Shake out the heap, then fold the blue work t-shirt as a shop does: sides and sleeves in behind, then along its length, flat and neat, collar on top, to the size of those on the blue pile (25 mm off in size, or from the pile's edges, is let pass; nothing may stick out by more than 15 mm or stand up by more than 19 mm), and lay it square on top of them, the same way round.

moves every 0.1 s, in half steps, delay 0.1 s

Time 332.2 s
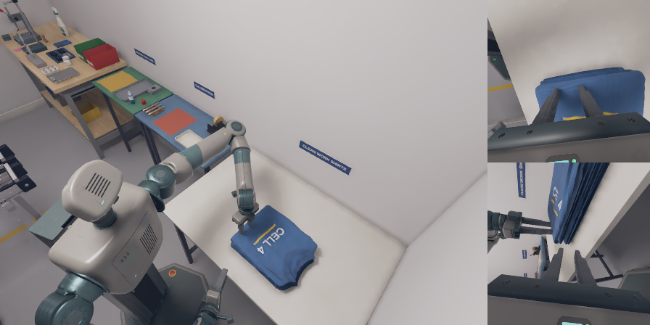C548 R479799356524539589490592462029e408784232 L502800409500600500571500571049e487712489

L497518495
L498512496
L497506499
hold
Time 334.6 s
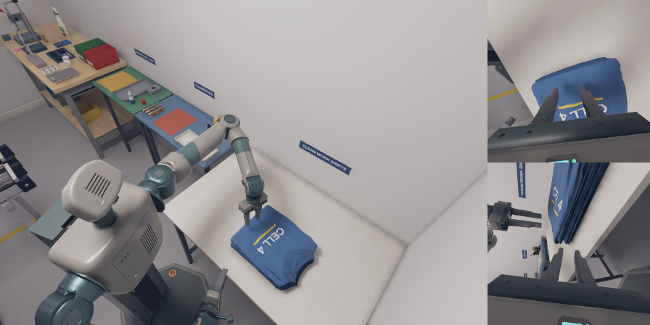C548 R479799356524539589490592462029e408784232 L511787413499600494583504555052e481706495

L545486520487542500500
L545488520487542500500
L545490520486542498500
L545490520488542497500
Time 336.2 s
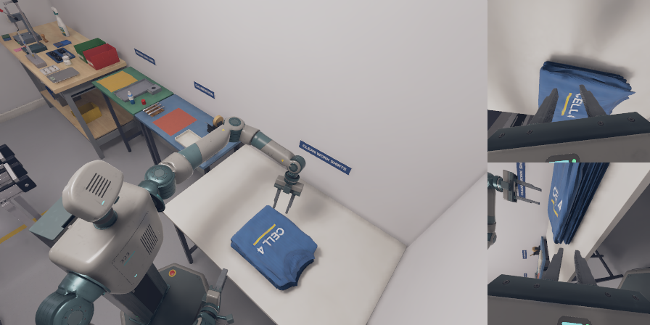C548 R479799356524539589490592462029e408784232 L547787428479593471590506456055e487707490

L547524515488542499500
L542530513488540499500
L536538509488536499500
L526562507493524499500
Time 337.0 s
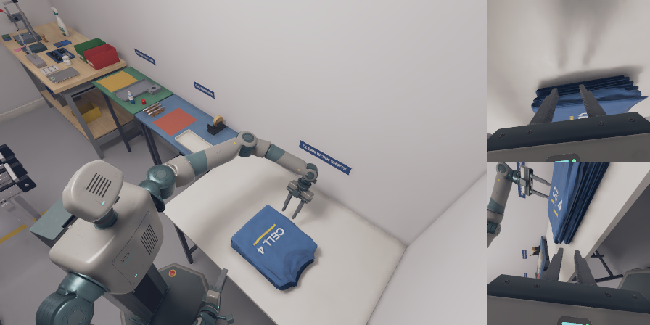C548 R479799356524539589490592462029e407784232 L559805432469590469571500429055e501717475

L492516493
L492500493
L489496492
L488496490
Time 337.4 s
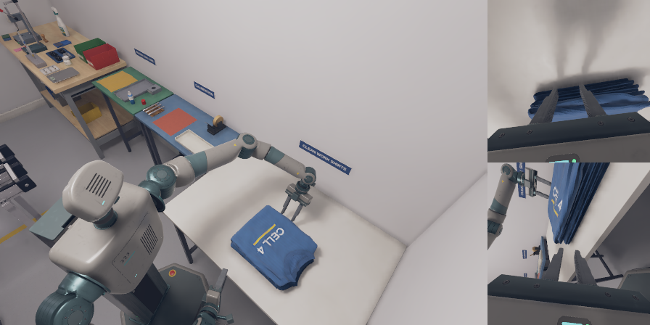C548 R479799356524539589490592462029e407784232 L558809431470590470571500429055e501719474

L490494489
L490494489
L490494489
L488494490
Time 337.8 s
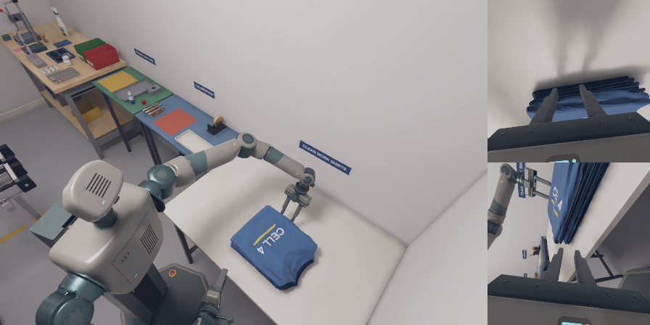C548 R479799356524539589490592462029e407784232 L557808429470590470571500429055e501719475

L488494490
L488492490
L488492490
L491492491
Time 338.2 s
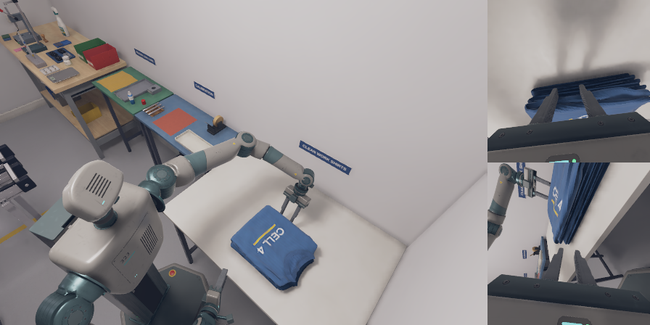C548 R479799356524539589490592462029e407784232 L555808427470590470571500429055e500718476

L491492491
L491492491
L492494493
hold
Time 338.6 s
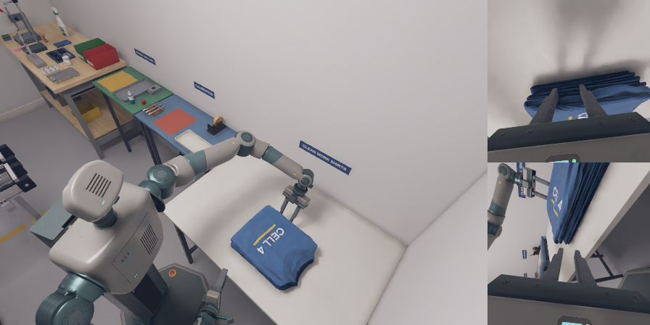C548 R479799356524539589490592462029e407784232 L554807426470590470571500429055e499718477

hold
hold
L501498502
L506500508
L511502513
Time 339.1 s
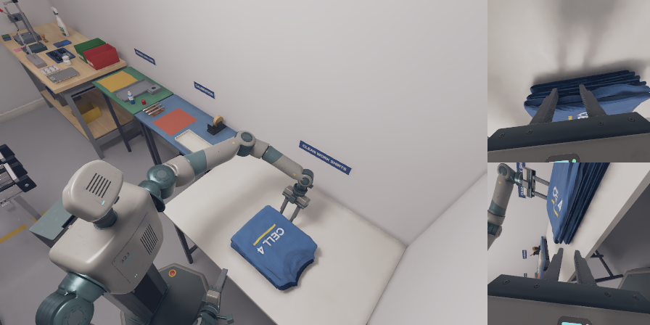C548 R479799356524539589490592462029e407784232 L554807426470590470571500429055e499718477

L512502516
L512502516e513500485
L514502515
L513502514
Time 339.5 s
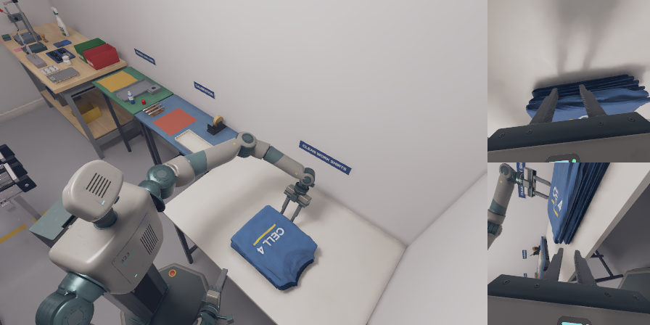C548 R479799356524539589490592462029e407784232 L556807429469590470571500429055e500718476

L516502510
L530500492
L546500471
L559498451
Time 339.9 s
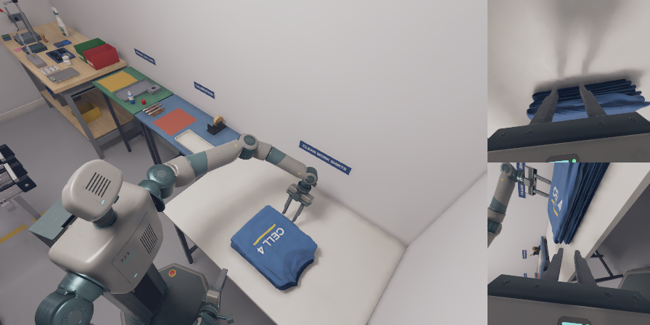C548 R479799356524539589490592462029e407784232 L561808430469590469571500429055e502719473

L565498442
L566498434
L564498431
L557496430
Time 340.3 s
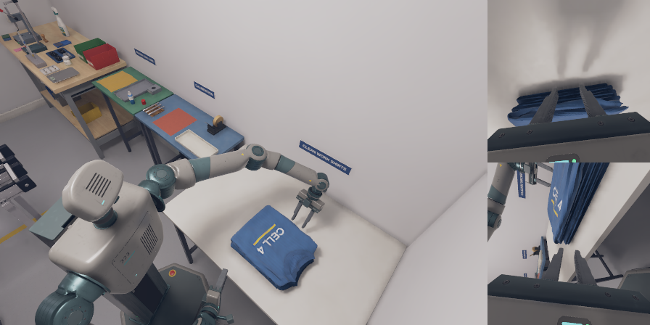C548 R479799356524539589490592462029e407784232 L572808420469590469571500429055e511722458

L546496435
L526496454
L509496473
L497496488
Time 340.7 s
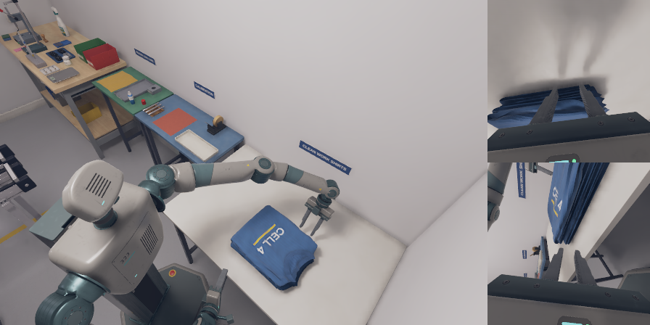C548 R479800356524539589490592462029e407784232 L580808410469590470571500429055e519724441

L489496492
L487494491
L488494488
L488494488
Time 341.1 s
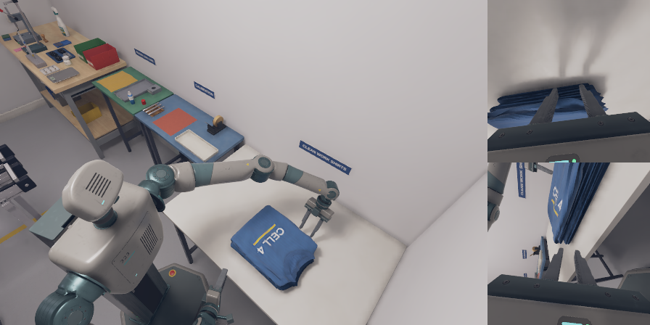C548 R479799356524539589490592462029e407784232 L579808409470590470571500429055e518724442

L488494488
L488492488
L488492490
L488492488
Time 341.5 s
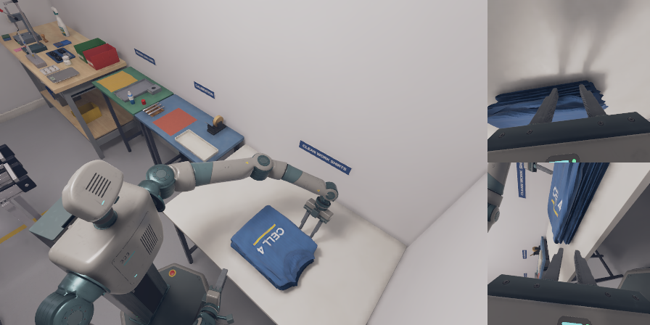C548 R479799356524539589490592462029e407784232 L578808407470590470571500429055e518723445

L488492488
L488492488
L488492490
L489492492
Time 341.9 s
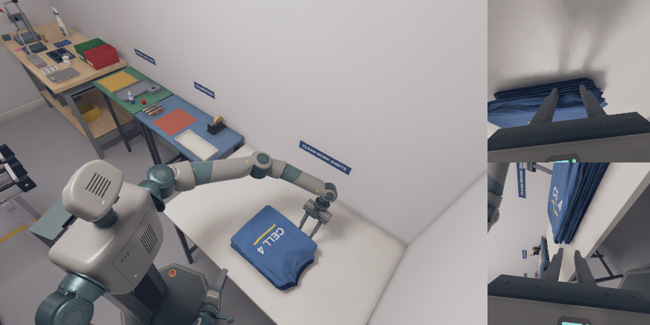C548 R479799356524539589490592462029e407784232 L576807405470590470571500429055e517722447

L490494494
L493494495
hold
hold
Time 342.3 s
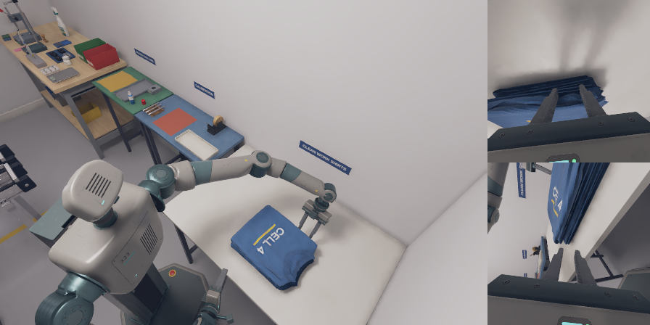C548 R479799356524539589490592462029e407784232 L575806404470590470571500429055e516722448

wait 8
L500498504
L504500509
L509502513
L512502516
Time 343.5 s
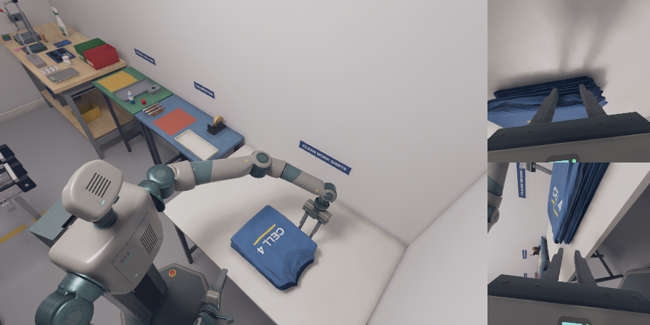C548 R479799356524539589490592462029e407784232 L576806405470590470571500429055e517722448

L512502516
L512502516
L512500516
L510498520
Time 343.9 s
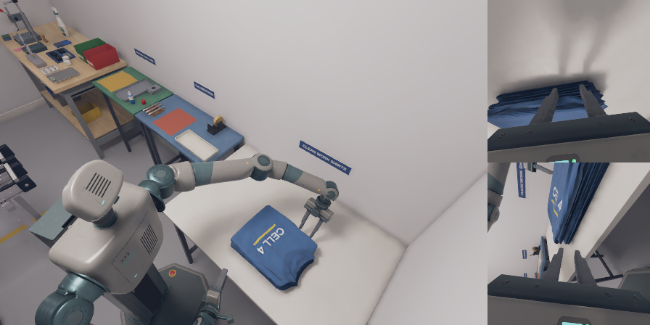C548 R479799356524539589490592462029e407784232 L578807408469590469571500429055e518723444

L499492534
L485484552
L471474568
L461468575
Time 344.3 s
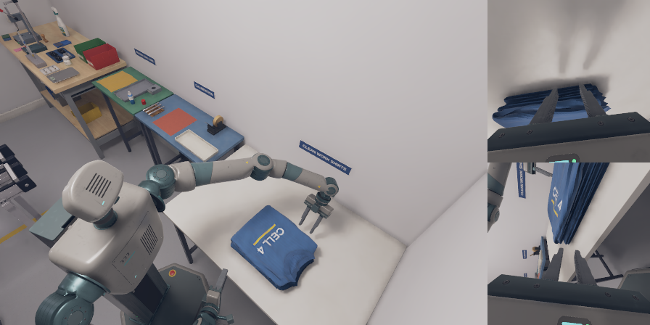C548 R479799356524539589490592462029e407784232 L578806414470590470571500429055e518723445

L451462573e462468590
L445460569
L441460562
L445464551
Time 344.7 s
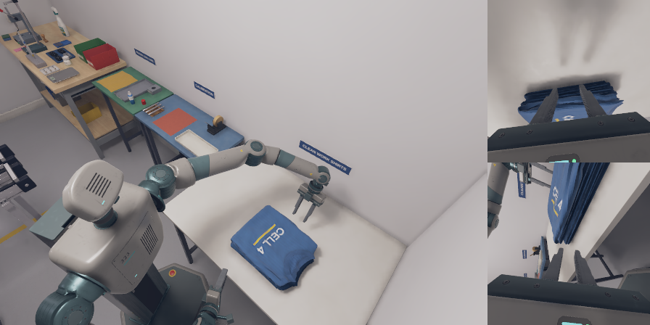C548 R479799356524539589490592462029e407784232 L571800427470591470571500429055e511718461

L460474533
hold
hold
hold
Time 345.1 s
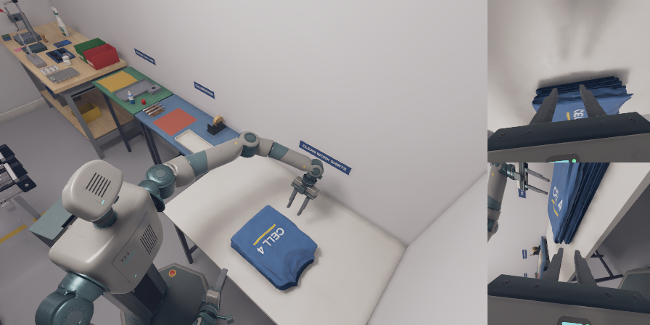C548 R479799356524539589490592462029e407784232 L565797433470590470571500429055e504714472

hold
hold
L496496502502496504500
L497494504502490508500
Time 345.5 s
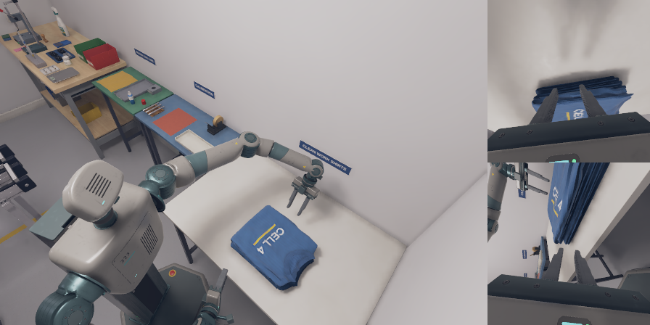C548 R479799356524539589490592462029e407784232 L565797433470590470571500429055e504714472

L495492504502484513500
L496490506502478517500
L495488507503472521500
L495486507502468523497
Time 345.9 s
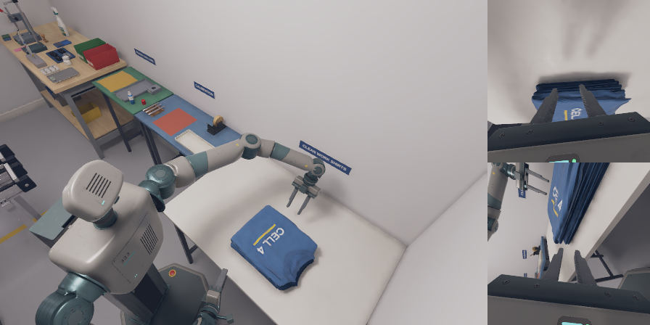C548 R479799356524539589490592462029e407784232 L564796434466588467577507437055e505715470

L494486505503466525500
L493488504504466527496
L493490504504466527500
L492490502504466527500
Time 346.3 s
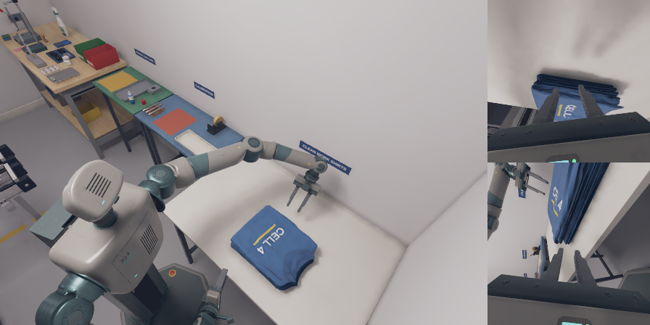C548 R479799356524539589490592462029e407784232 L564794435460583461586521454050e508716466

L492490502504466527500
L492490502504466527500
L491492500504466527500
L491492500504466527496
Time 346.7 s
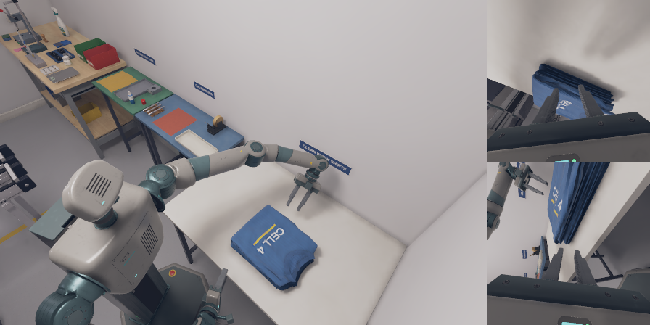C548 R479799356524539589490592462029e407784232 L563793435455577454589536473050e510719461

L490492498504466527500
L490492498504466527500
L490494498503464525500
L492494497503464525500
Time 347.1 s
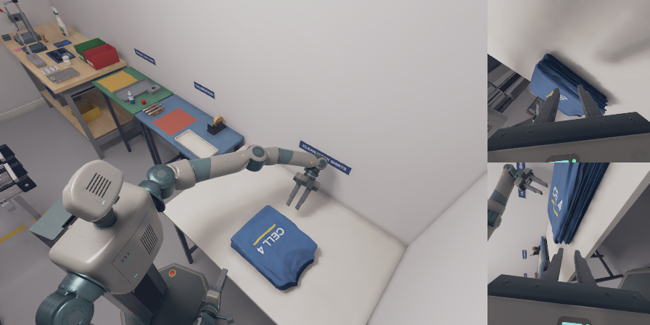C548 R479799356524539589490592462029e407784232 L562792435454570446586551492046e512722457

L492494497504464527500
L491494495504466527497
L488496493504466527500
L487496491504466527497
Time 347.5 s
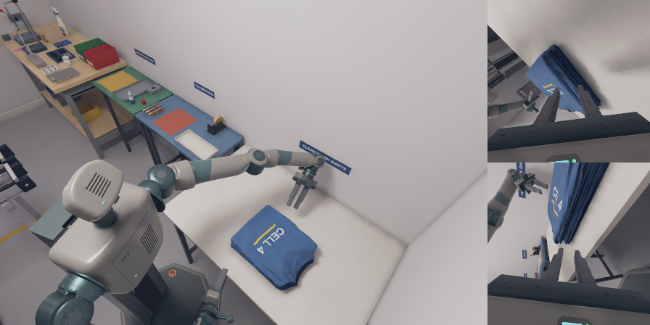C548 R479799356524539589490592462029e407784232 L562792435455564438576564511043e513725454

L487498491504466527500
L486500489502466526500
L488500488502464526500
L487502486503464525500
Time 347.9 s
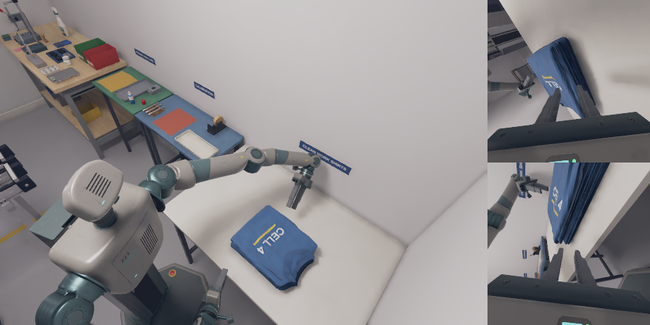C548 R479799356524539589490592462029e407784232 L560792434459559430561575526042e510727459

L486504485504464527497
L483506484504466527500
L485506483502466528500
L487506482502466526500e472496538
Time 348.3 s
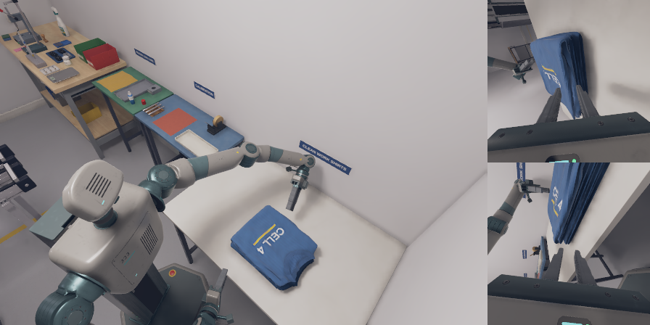C548 R479799356524539589490592462029e407784232 L559794431465554424541582539039e504728468

L488506484502468523500e469494537
L486506485503470521500e472494538
L488506488503476516500
L490504489502482513500
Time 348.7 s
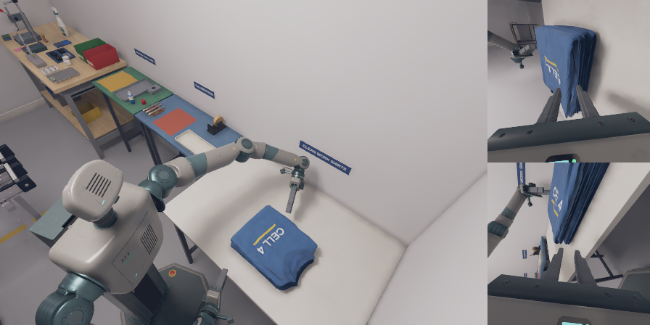C548 R479799356524539589491592462029e407784232 L557795429472551418521586546039e498727476

hold
L496498495500494504500
hold
hold
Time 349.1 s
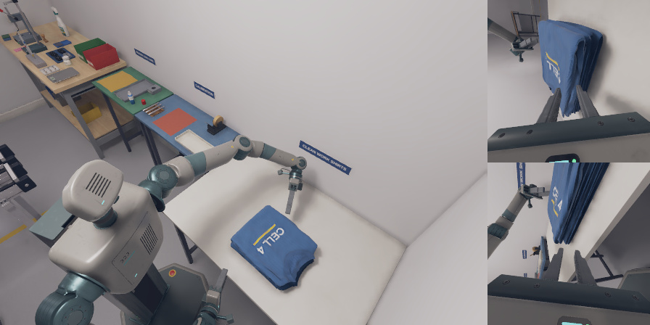C548 R479799356524539589490592462029e407784232 L556796428475550417514587548039e496726479

hold
L483500511
L469502522
L456502533
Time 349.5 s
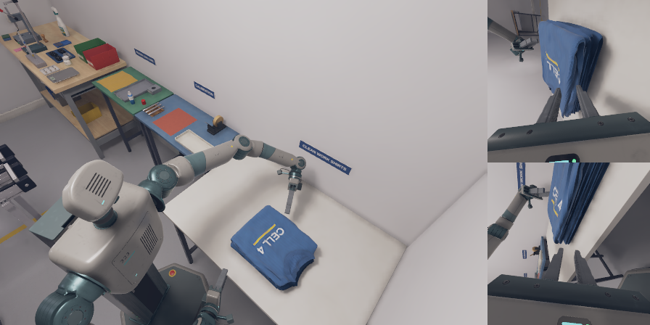C548 R479799356524539589490592462029e407784232 L555796429475550417514587548039e495726479

L448502534
L445502529
L448504521
L462502510
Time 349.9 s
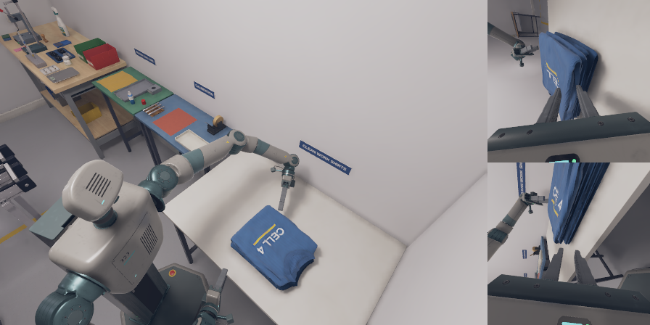C548 R479799356524539589490592462029e407784232 L547797434476550417514587548039e488724486

L476502501
L486500494
L488498490
L487498486
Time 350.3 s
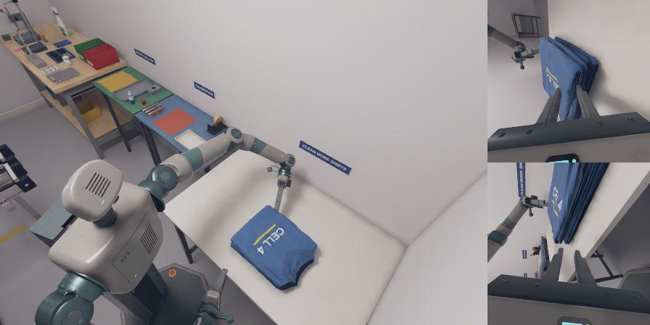C548 R479799356524539589490592462029e407784232 L543798435475550417514587548039e485722490

L486496485
L484494481
L486492480
L489492481
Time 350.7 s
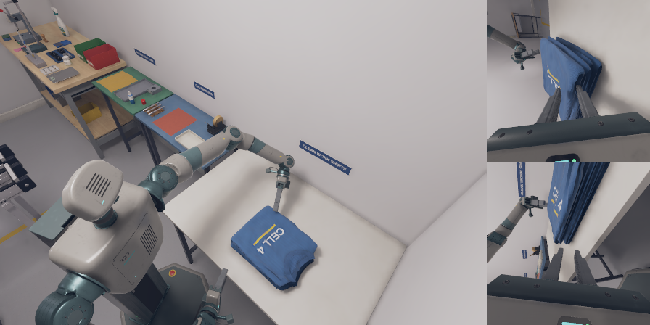C548 R479799356524539589490592462029e407784232 L541798432475550417514587548039e483721491

L492492484
L497492486
L504490485
L508490485
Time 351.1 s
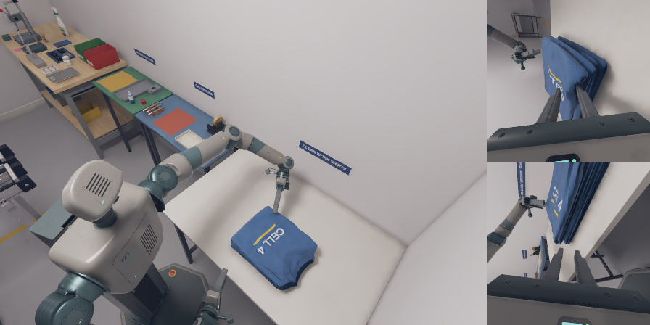C548 R479799356524539589490592462029e407784232 L540797429475550417514587548039e483721492

L512490483
L514492482
L515494481
L514496482
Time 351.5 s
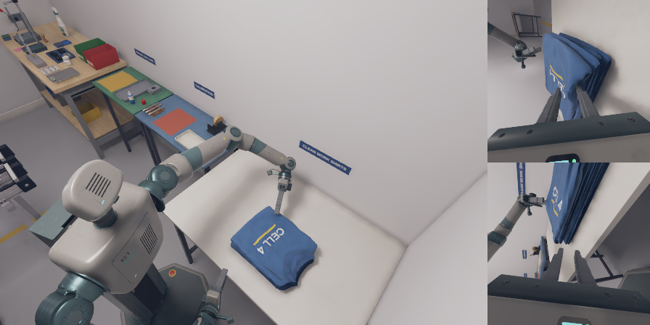C548 R479799356524539589490592462029e407784232 L543796427475550417514587548039e484721490

L514496482
L513496485
L514496484
L514498482
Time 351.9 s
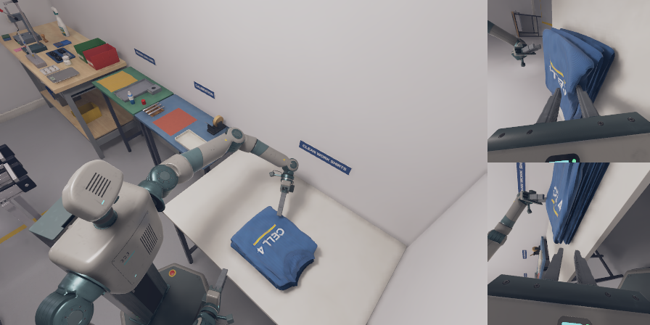C548 R479799356524539589490592462029e407784232 L545795424475550417514587548039e486722488

L514498482
L514496482
L514496484
L513496485
